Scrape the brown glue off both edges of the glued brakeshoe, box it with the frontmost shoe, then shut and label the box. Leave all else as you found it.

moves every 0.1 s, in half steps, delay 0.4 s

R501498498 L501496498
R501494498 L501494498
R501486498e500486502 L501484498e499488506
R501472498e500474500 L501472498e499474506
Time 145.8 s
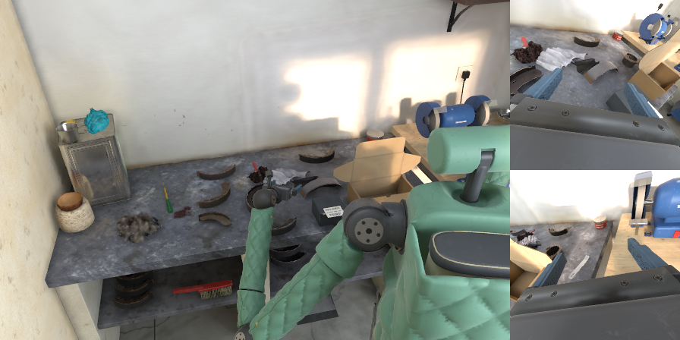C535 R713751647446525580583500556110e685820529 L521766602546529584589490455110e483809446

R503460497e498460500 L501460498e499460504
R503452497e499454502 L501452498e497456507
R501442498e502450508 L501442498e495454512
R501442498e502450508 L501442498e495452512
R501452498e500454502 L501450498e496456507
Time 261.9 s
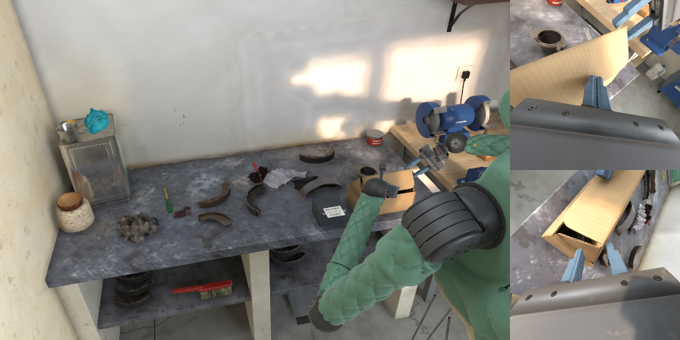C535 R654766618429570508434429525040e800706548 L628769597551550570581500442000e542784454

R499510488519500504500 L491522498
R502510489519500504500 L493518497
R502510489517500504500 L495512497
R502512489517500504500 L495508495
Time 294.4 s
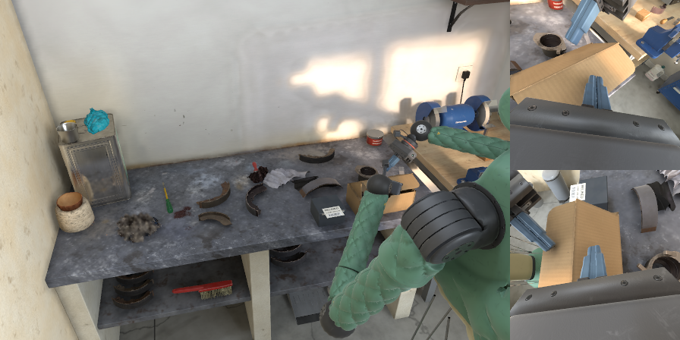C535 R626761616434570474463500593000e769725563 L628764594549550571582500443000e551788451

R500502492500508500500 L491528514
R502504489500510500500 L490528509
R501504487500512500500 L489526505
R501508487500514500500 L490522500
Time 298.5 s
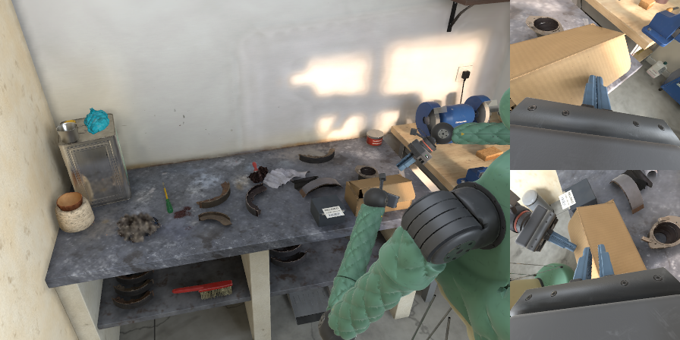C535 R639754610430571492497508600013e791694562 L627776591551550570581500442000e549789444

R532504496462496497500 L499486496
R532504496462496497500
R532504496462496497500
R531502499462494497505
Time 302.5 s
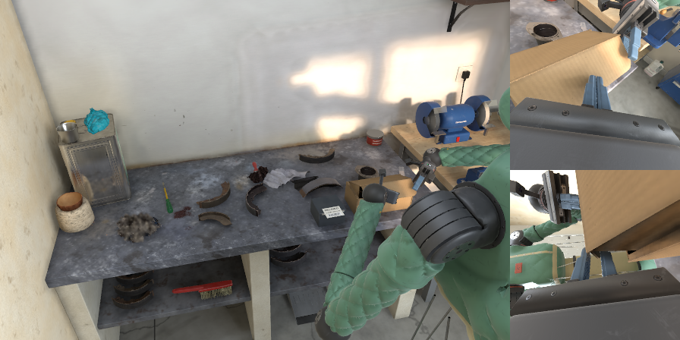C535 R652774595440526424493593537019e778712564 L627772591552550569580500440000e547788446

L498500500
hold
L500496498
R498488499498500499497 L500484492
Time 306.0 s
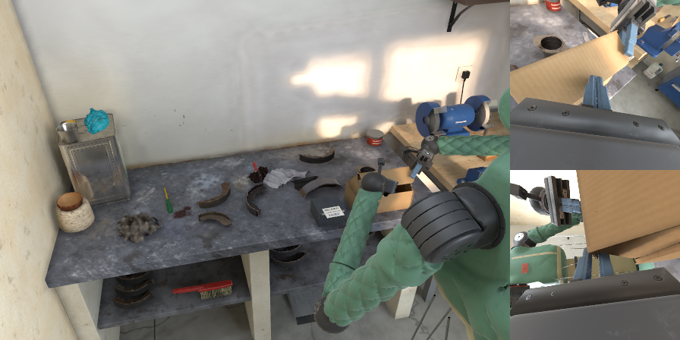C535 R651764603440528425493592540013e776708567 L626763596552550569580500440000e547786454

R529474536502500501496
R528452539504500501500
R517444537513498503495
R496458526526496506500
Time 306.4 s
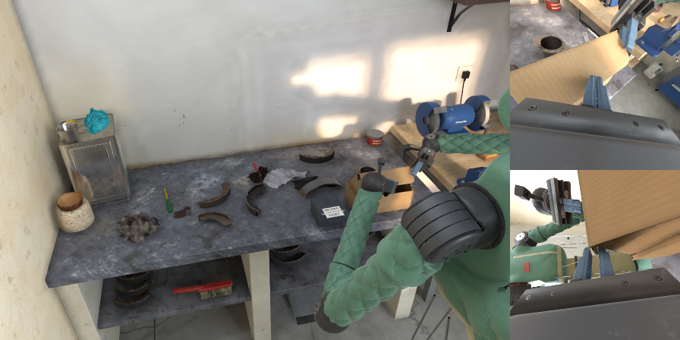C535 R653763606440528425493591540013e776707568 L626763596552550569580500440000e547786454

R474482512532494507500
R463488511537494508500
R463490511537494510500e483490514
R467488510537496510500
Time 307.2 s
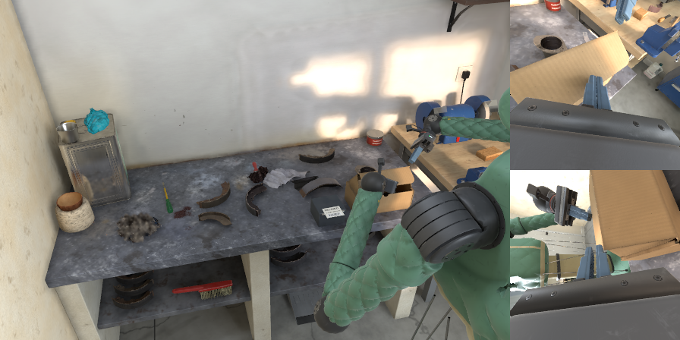C535 R654753619440543432485577562007e776701570 L626763597552550569580500440000e547786454

R466486512537496508497
R466486512537494508497
R466486514537494510497
R466486512539496509500
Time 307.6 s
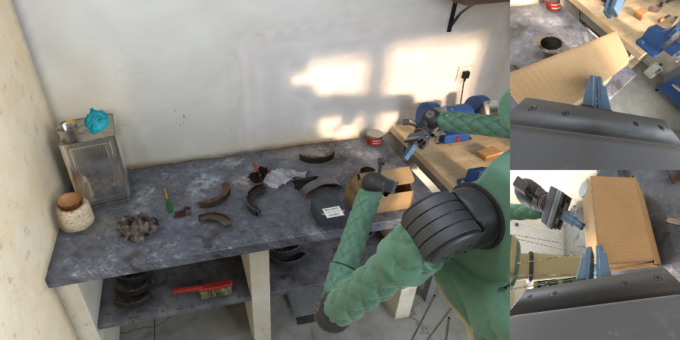C535 R646751622439557445477554581007e775699571 L626763597552550569580500440000e547786454

R463490511539496509500
R458498504537496508500
R451518493530496507500e478512509
R447544476518498506500e470522511
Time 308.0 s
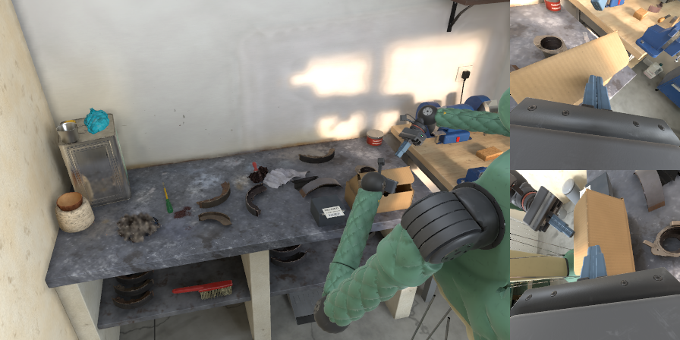C535 R639749625437566459471529591000e775698572 L626763597552550569580500440000e547786454

R453558466507498503500e469532507
R473548463
R491528469
R500512482
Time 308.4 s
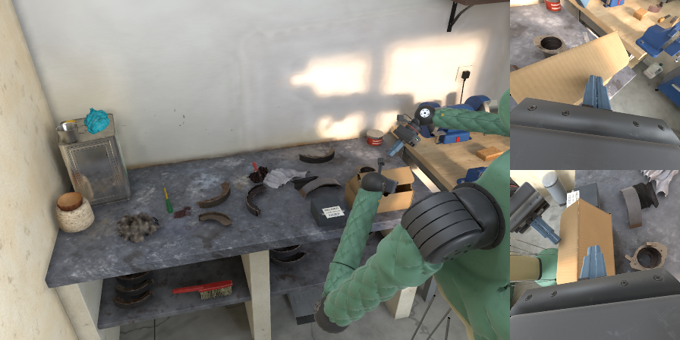C535 R632749627434571473468506594000e773698573 L626763597552550569580500440000e547786454

hold
hold
hold
hold
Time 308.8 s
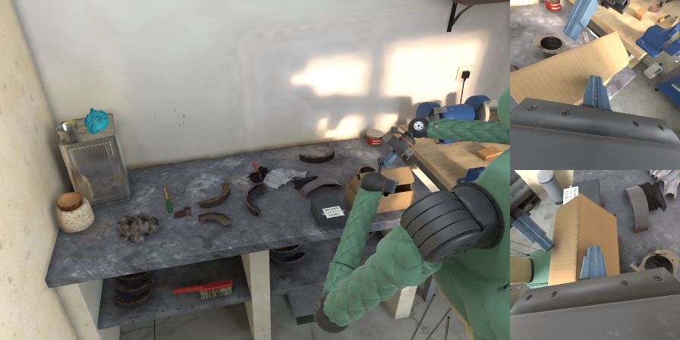C535 R625759621434571476466500594000e771702573 L626763597552550569580500439000e547786454

R499498494500502500500 L499506502
R500500492 L497514507
L498520509
L496520511
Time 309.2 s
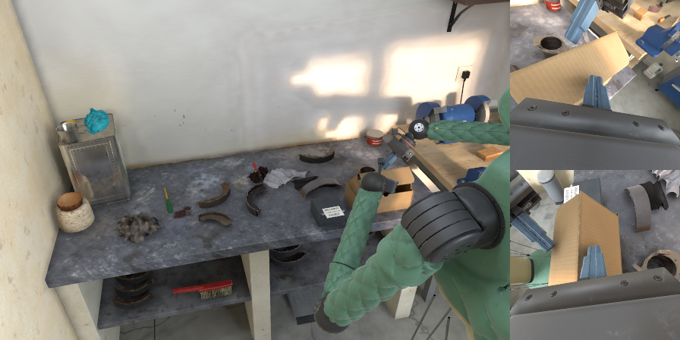C535 R625760620434571476466500594000e771703573 L626763597552550569580500440000e547786454

R499496496502502500500 L497520513
R499498496 L495520515
R499498496500504500500 L495520515
R499500496 L495520514
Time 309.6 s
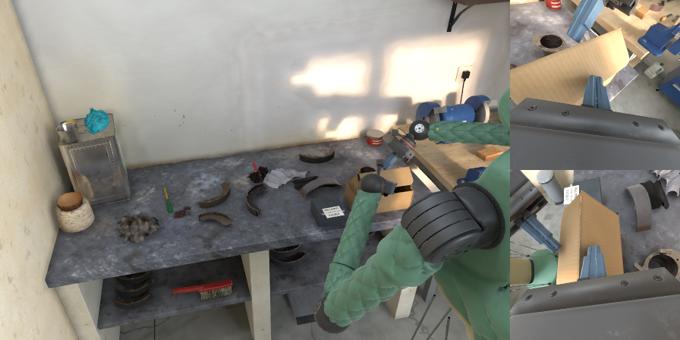C535 R625761619433571477467500594000e772703572 L626766598552550569580500440000e547786454

R501500494500504500500 L494518510
R501500494500504500500 L493516506
L495510503
hold
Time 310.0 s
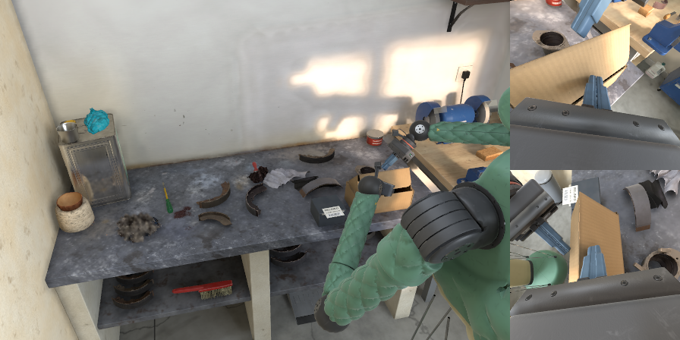C535 R625761619433571478469500595000e772703572 L625771602552550569580500439000e548786455

R497496497
hold
hold
hold
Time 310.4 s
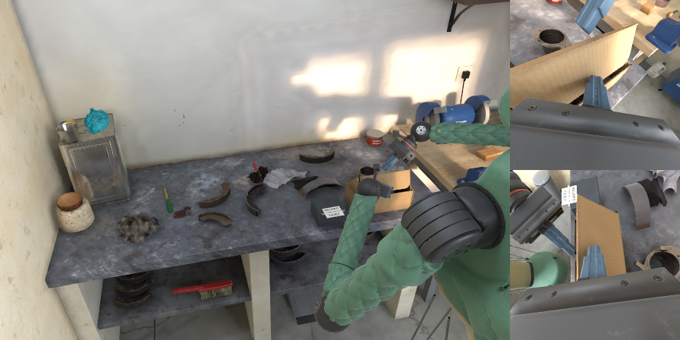C535 R625761618432571479471500596000e773703571 L625774603553550569579500439000e547786455

R501500494500504500500 L495502497
R500504490500510500500 L495508495
R501506487502512500500 L494512493
R501504487502510500500 L496512493
R502506489500512500500 L494512493
R501508487500516500500 L494514493
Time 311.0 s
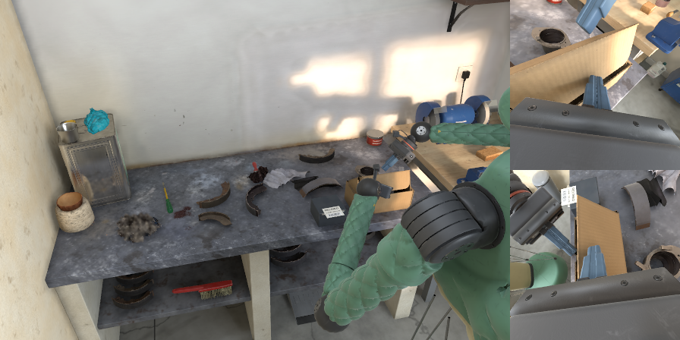C535 R625762618432571480472500596000e773703571 L624774603553550569579500439000e547786455

R501512487500518498500 L495512495
R503510487500518500500 L495510495
R501510487500516500500 L495504495
R502510489500516500500 L496500493
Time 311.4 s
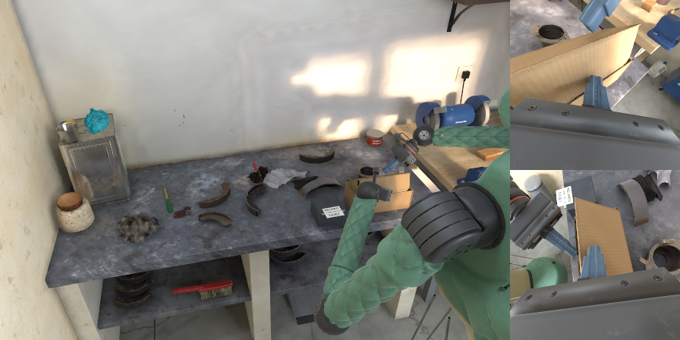C535 R625764616431571487481500598000e776702570 L624778602553550569579500439000e547786453

R500504492 L497498495
hold
hold
hold
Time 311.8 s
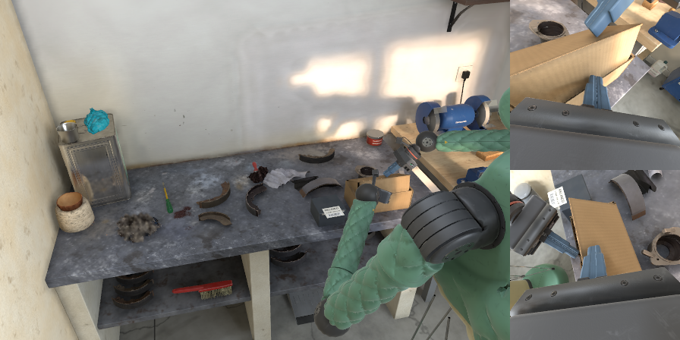C535 R626766614430571496494500600000e779702568 L624780601553550569579500439000e547786451

R497504497500508500500 L485476481
R497510495500514500500 L470452462500500498507
R497522488502512500500e494508501 L452434444497500497500
R499530480e494510501 L442432438492502494518
R499536478 L438458447482504486500
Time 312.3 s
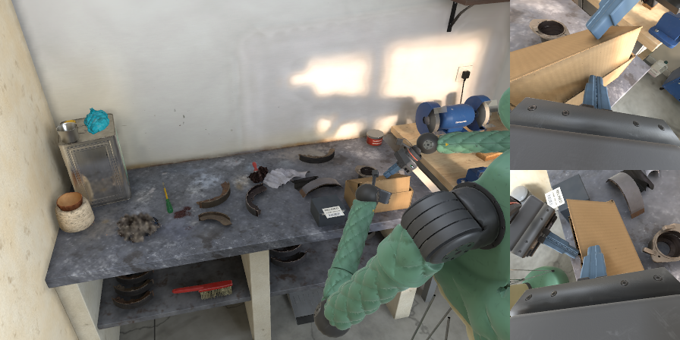C535 R626767613429571498497500600000e779702567 L623780601552550569580500439000e547786451

R499538480 L435484462475506479514
R500536484 L438504474470506476500
R501530485 L442512479467504475509
R499524486 L442514479469502474500
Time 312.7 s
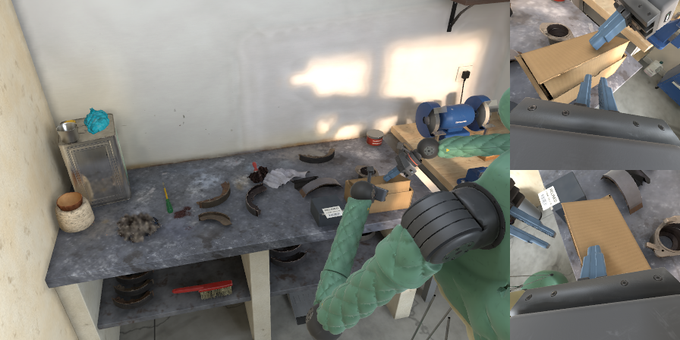C535 R626771612430571503504500600000e780703567 L615769591554551568579497439018e538785445

R499518488 L441512477469500474503e483490490
R500512490 L441512477469496474500
L442512479469492474500
R499506494 L442512479470488476500
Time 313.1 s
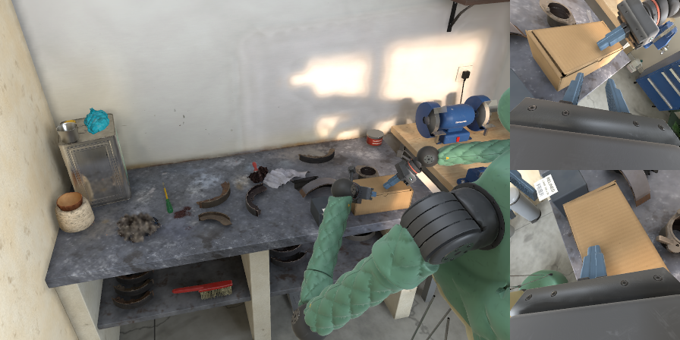C535 R627779609430571503504500600000e780706566 L602768585564554555575472440041e528780442

L443510479470484478500
L445508478473482480500
L448508480473478480500
L450506481473476482500
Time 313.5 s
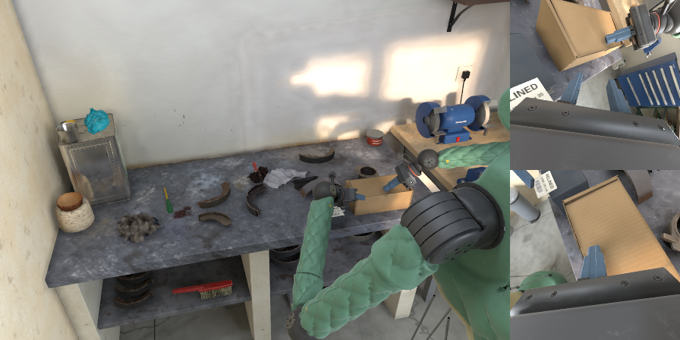C535 R626781608429570504504499600000e780707565 L590771581573552545569446451044e524778438

L454506480474474484500e502506475
L458504481476474485500
L463504482478472485500
L463502484478470485500
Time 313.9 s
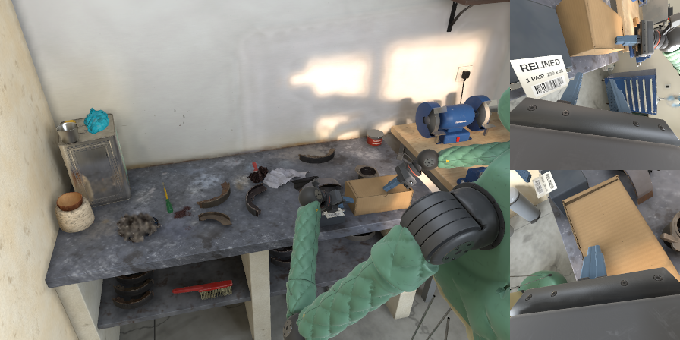C535 R626781608429570504504499600000e780707565 L579773577575549544564428473044e521778431

L467502483478470487500
L469500483476470487500
L473502482478470487500
L475500483478470487500
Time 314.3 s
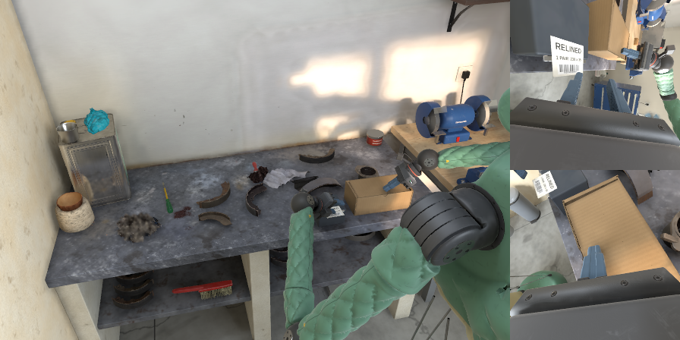C535 R626781608429570504504499600000e780707565 L570775573572549549557418499044e521779424

L475500483478470487500
L478498485480470486500e521510485
L480498484480470484500
L484498483479470482500
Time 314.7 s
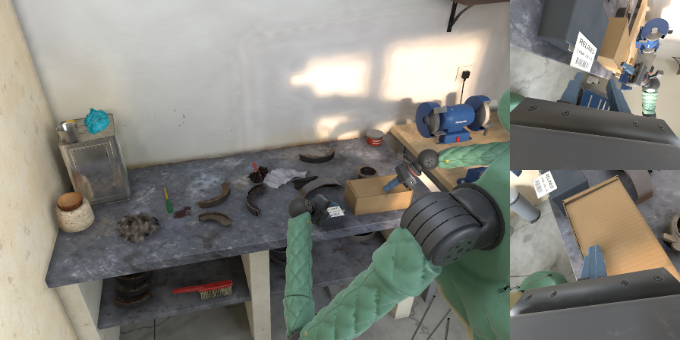C535 R626781608429570504504499600000e780707565 L564776570565551556546415524044e522779417

L484496483481470482500
L486498483481470482500
L486498485481470482500
L486496485481470482500
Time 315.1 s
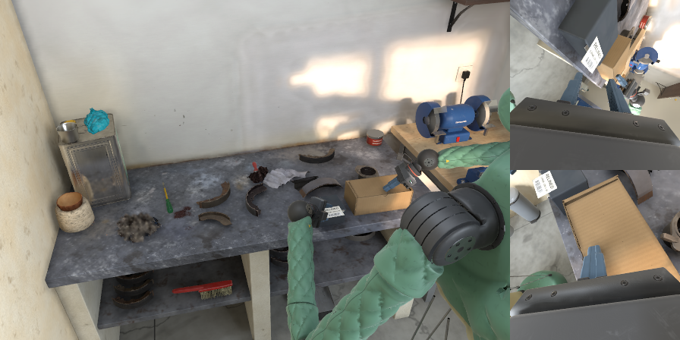C535 R626781608429570504504499600000e780707565 L559776567558553562530416545044e525781412

L486496485483470481500
L489496486486474483500
L491498490489482488500
L494498493492490494500
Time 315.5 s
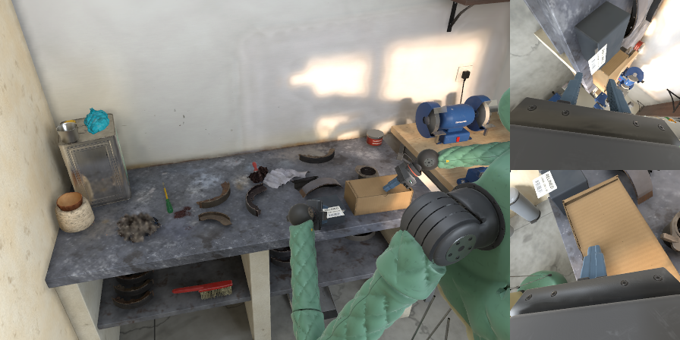C535 R626781608429570504504499600000e780707565 L556776564551555566507421561044e530784407

hold
hold
R507488503500498498500 L505504505509500502500
R515470513500494498500 L509512512519500504497
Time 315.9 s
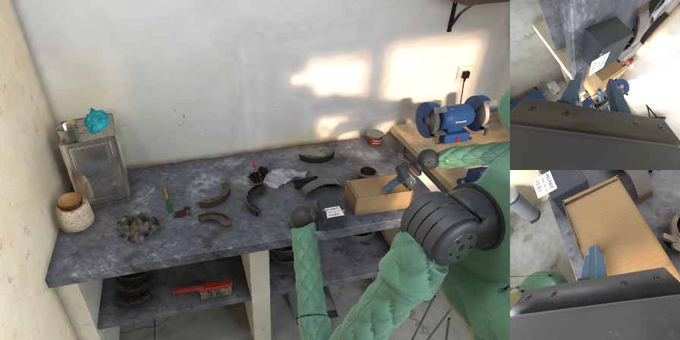C535 R626781608429570504504499600000e780707565 L554776562546556569487428568044e536786405

R533458535502488500500 L514520517526500506500
R549458552502482500500 L517522521530500507500
R559462560502480500500 L520526522535500508500
R557462558504480499500 L518526524532500507497
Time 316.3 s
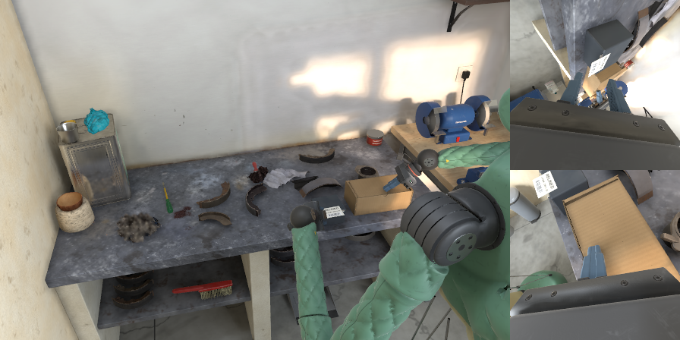C535 R626781608429570503504499600000e780707565 L553776562545557569484429569044e537786405

R544470547504484501500 L517522529526500504500
R531476536502488500500 L518520533517500504500
R516488517500492500500 L516516531509500502500
L515510527
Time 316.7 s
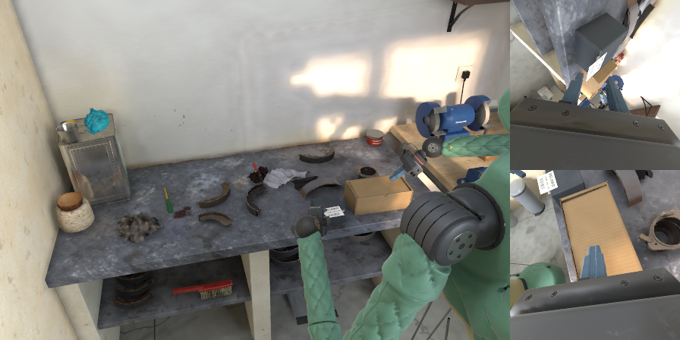C535 R634774616429571497494498600000e784702564 L557780566543545578488417554041e545789401

L508504515
hold
hold
hold
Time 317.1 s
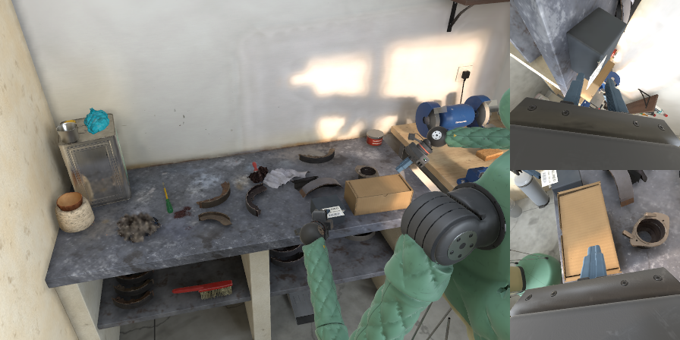C535 R644769626430571490483497599000e785701564 L561786573542533585491409540038e550791403

L500498498500500500462
hold
hold
hold
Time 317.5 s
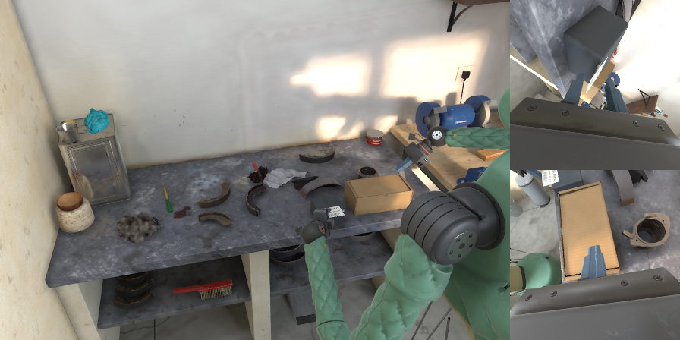C535 R644769626430571490483497598000e785701563 L562787576542533585491409540038e552792405

L498496499
hold
hold
hold
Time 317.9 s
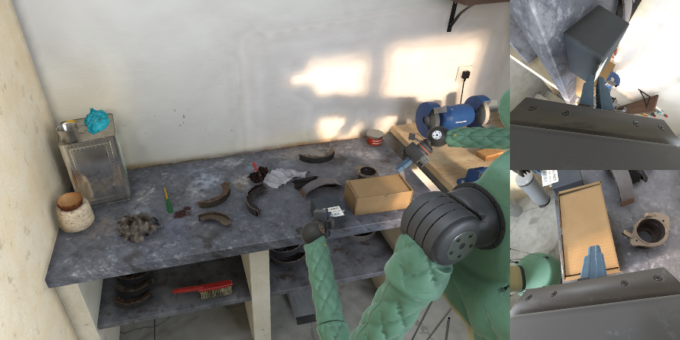C535 R644769626430571490483497599000e785701563 L562787576542533585491409540000e552792405

L498496499491498498500
L498494499481498496500
L500492498472500494500
L500494498468500493500
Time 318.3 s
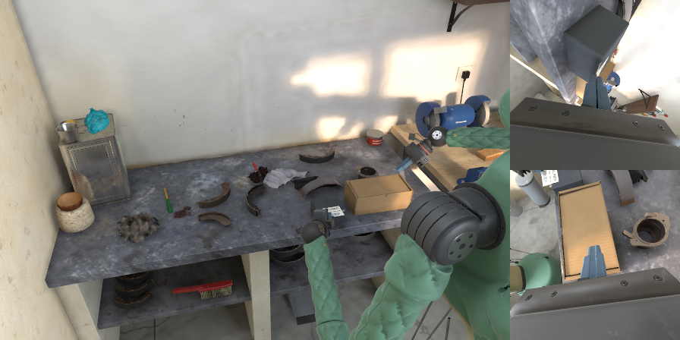C535 R644769626430571490483497599000e785701563 L562787576542533584491409540000e551792405

L500494498463500492500
L498492499461500493500
L498494499463500492500
L498494500463500492500
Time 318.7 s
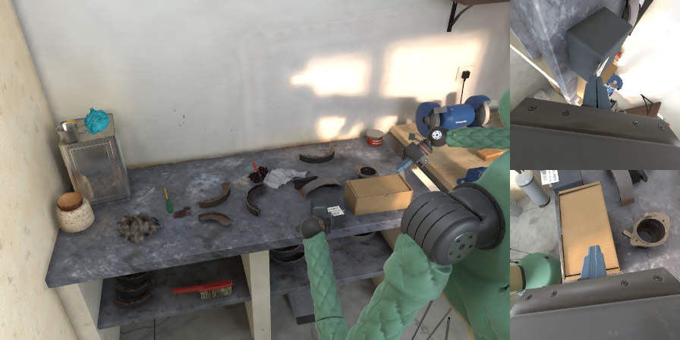C535 R644769626430571490483497599000e785701563 L562786576542540581490413548000e550792409

L498492500463500492500
L498492500463500492500
L500492500463500492500
L500492502463500490500
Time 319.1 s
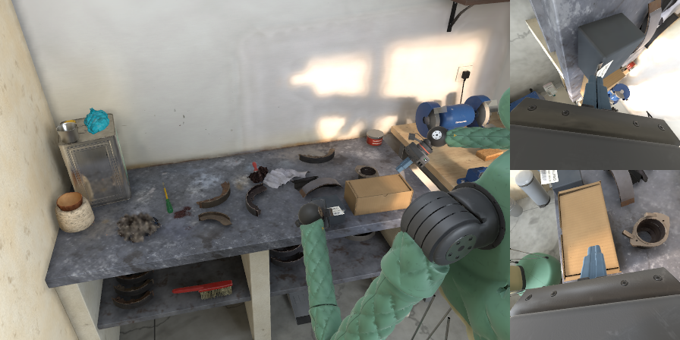C535 R644769626430571490483497599000e785701563 L562785576545559567484431571000e545790418

L499492502463500492500
L499490502465502492500
L498492500471502492500e492486562
L498494500478500495500e499490548
